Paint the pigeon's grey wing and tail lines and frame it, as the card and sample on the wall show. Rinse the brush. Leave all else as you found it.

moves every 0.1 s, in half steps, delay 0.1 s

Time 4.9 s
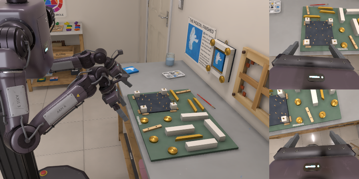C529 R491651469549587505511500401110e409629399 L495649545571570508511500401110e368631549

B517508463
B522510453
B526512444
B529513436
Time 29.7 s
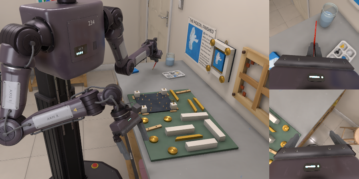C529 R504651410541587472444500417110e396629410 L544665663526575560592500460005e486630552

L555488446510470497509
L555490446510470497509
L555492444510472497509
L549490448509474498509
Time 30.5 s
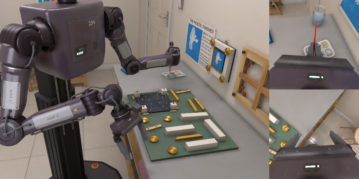C529 R505651410541587472444500417110e396629409 L564662644504566575600500494005e495627553

L497498500500500500509
L497498500500500500509
L497498500500500500509
L497498500500500500509
L497498500500500500509
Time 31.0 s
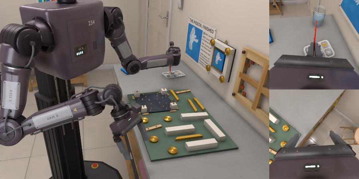C529 R504651410541587472444500417110e396629409 L564662644504566575600500495005e495627553

L497498500500500500509
L497498500499500498509
L497498500500500497509
L497498500502502499509
L497498500500502500509
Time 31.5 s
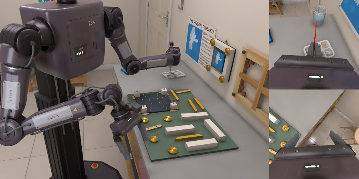C529 R504651410541587472444500417110e396629409 L564662644505566575600500494005e495627552

L497498500500500500509
L499502508500500500509
L500508527500500500509
L500514543500500500509
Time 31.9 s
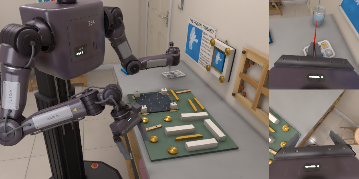C529 R504651410541587472444500417110e396629409 L564663646504566575600500494005e496626553

L499518546500500500509
L500518533500500500509
L499518516500500500509
L498512504500500500509
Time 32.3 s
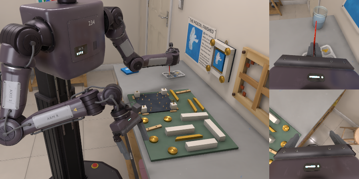C529 R504651410541587472444500417110e396629409 L565667654504566575600500495005e498624556

L497504500500500500509
L493486500500502500509
L488460504499504498509
L469458508496510498509
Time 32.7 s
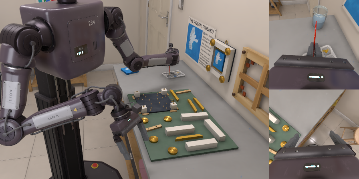C529 R504651410541587472444500417110e396629410 L564667654505566575600500493005e498624556

L442478516493520500509
L422498523491528502509
L416502525491532502509
L416502521491532502509
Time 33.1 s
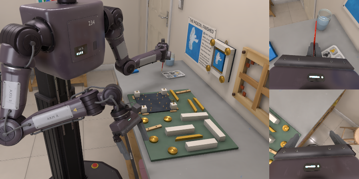C529 R504651410541587472444500417110e396629409 L549663659519571568596500474005e484630552

L417504520491530504509
L420506517491530504509
L419504516491530504509
L417506512491530504509
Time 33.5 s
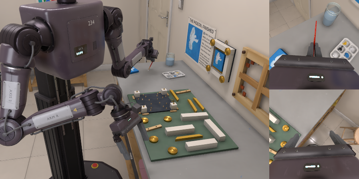C529 R504651410541587472444500417110e396629410 L531664663531576557588501452005e483632547

L417504512491530504509
L417506510491530504509
L417506510492530506509
L426504508492526506509
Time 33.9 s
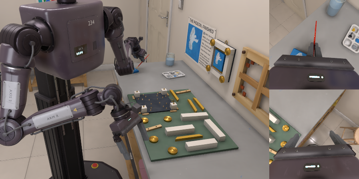C529 R504651410541587472444500417110e396629410 L515666665539580545576500435005e487630551

L439502506494520505509
L461500502498514504509
L483498500500506503509
L494498499500500500509
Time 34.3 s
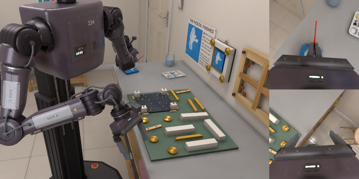C529 R504651410541587472444500417110e396629410 L504666666541583537567500425005e488626560

L499498498500500500509
L500498500500500500509
L503502508500500500509
L512506519500500500509
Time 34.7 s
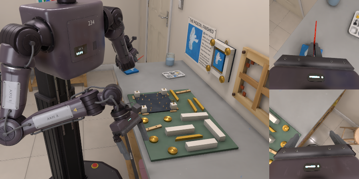C529 R504651410541587472444500417110e396629410 L504666666541583537567500425005e488626560

L521510532500500500509
L529512538500500500509
L528512537502500499509
L519510528502500499509
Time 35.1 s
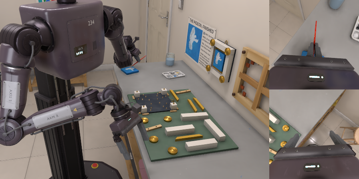C529 R504651410541587472444500417110e396629410 L511670674541583537566500425005e484623567

L510504517502498499509
L504502505500498500509
L498504501500500500509
L497506502500500500509
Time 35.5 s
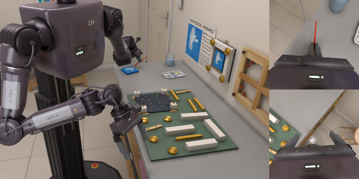C529 R504651410541587472444500417110e396629410 L512671677541583537567500426005e484622568

L496508515500500500509
L496508535500500500509
L495504536500500500509
L496500518500500500509
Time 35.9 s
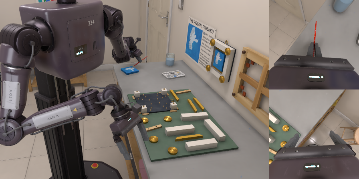C529 R504651410541587472444500417110e396629410 L512673682541583537567500426005e482620573

L496496501500500500509
L498490497502500499509
L498490484502500496509
L495490464505500494509
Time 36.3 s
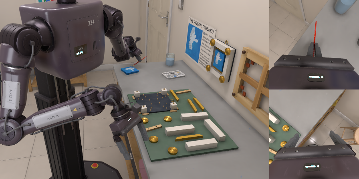C529 R504651410541587472444500417110e396629410 L512672682542582538567500425005e482619574

L494492459505500494509
L496494478504500495509
L498500497502500499509
L498506504500500500509
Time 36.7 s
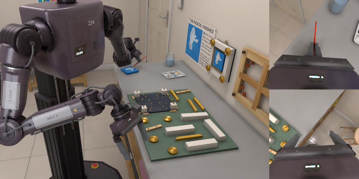C529 R504651410541587472444500417110e396629410 L511671677545580540567500426005e484623567

L498506517500500500509
L495504536500500500509
L494504535500500500509
L496502518500500500509
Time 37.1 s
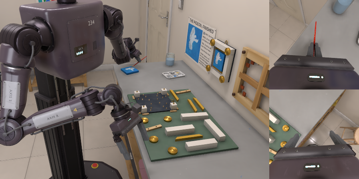C529 R504651410541587472444500417110e396629410 L511673683544580540567500425005e481620573

L498498501500500500509
L499490498500500500509
L496488485503500498509
L495488464505500494509
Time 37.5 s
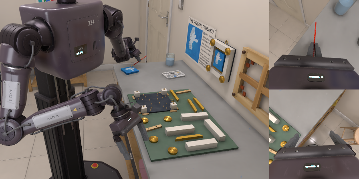C529 R504651410541587472444500417110e396629410 L511672683545580540567500425005e481619574

L494494459505500494509
L497496480502500496509
L498500497500500497509
L498504504500500500509
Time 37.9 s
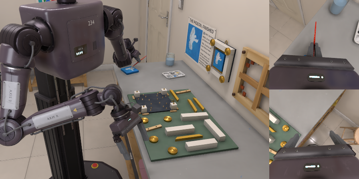C529 R504651410541587472444500417110e396629410 L510671677547577542567500426005e484624566

L496506515500500500509
L494506535500500500509
L495504536500500500509
L496502518500500500509
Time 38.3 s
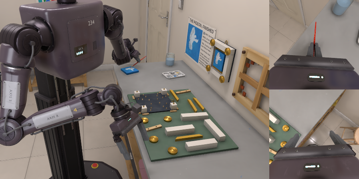C529 R504651410541587472444500417110e396629410 L510672682547577542567500425005e482621571

L497498502500500500509
L499490498502500499509
L499490498500500500509
L497496500500500500509
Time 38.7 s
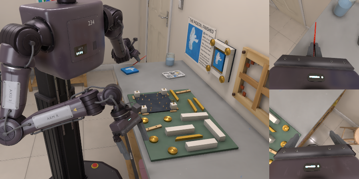C529 R504651410541587472444500417110e396629410 L509672683547577542567500425005e481620573

L497498500500500500509
L499498498500500500509
L499498498500500500509
L499498498500500500509
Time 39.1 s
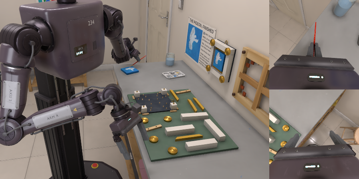C529 R504651410541587472444500417110e396629410 L509672683547577542567500425005e481620573

L497498500500500500509
L497498500500500500509
L497498500500500500509
L499498498500500500509
L497496490502500496509
L495494474505500494509e519516468
L493494470505500494509
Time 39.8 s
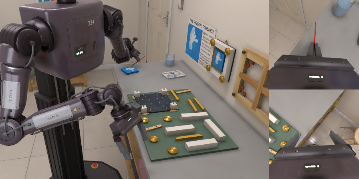C529 R504651410541587472444500417110e396629410 L509671682548577543567500425005e481621572

L497496482503500498509
L498498497502500499509
L498504504499500498509
L496506511499500498509
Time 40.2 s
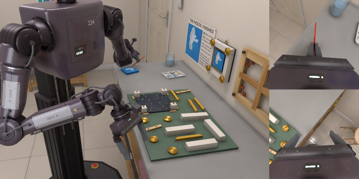C529 R504651410541587472444500417110e396629410 L509671678550574545567500426005e484623567

L493504518500500500509
L493502518500500500509
L496500511502500499509
L497498502502500499509
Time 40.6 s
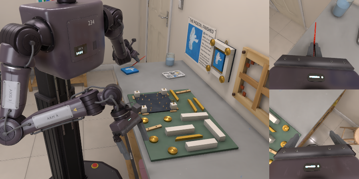C529 R504651410541587472444500417110e396629410 L508672682550574544567499425005e482621571

L498492497500500500509
L507484492500496500509
L522476486502490499509
L539476476505484496509
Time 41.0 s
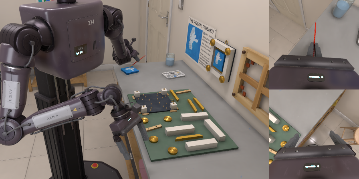C529 R504651410541587472444500417110e396629410 L509671682550574545568500426005e483621570

L559482466508476494509
L569488458510472493509
L572488456510472493509
L571488454510472493509
